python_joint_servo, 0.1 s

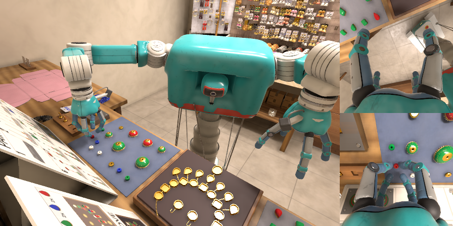R joints 66 78 -49 104 94 -97 21, 459 -377 34, 1 0 -100, 94 34 1, 27, tips 0 -20 123, 20 0 123, 0 20 123, -20 0 123. L joints 92 55 -59 94 -80 105 -28, 486 202 120, -1 0 -100, 0 -100 0, 126, tips 0 73 123, 73 0 123, 0 -73 123, -73 0 123. Torso joints 313. Base. Camera 893 -3 431, -83 -20 -53, -25 97 3
right.servo_j([1.154, 1.367, -0.848, 1.824, 1.636, -1.690, 0.374])
right.gripper.move(0.027)
right.move_thumb(0.000, -0.020, 0.123)
right.move_index(0.020, 0.000, 0.123)
right.move_middle(0.000, 0.020, 0.123)
right.move_ring(-0.020, 0.000, 0.123)
left.servo_j([1.609, 0.955, -1.023, 1.649, -1.403, 1.835, -0.497])
left.gripper.move(0.126)
left.move_thumb(0.000, 0.073, 0.123)
left.move_index(0.073, 0.000, 0.123)
left.move_middle(0.000, -0.073, 0.123)
left.move_ring(-0.073, 0.000, 0.123)
torso.move(0.313)
base.move(0.000, 0.000, 0.000)

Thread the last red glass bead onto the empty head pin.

right.servo_j([1.139, 1.366, -0.852, 1.829, 1.626, -1.674, 0.374])
right.gripper.move(0.019)
right.move_thumb(0.000, -0.014, 0.123)
right.move_index(0.015, 0.000, 0.123)
right.move_middle(0.000, 0.015, 0.123)
right.move_ring(-0.015, 0.000, 0.123)
